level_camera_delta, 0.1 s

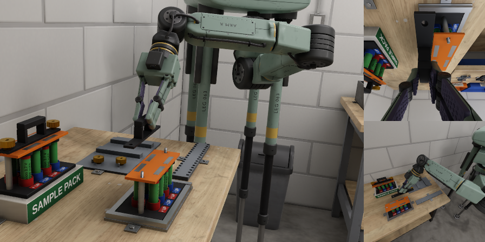R -66 204 807, -17 75 -64, 97 0 -26, 17. Base. Camera 1165, 1 25 97, 100 -6 0

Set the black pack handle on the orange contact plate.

R519497456499499500493 B500500500
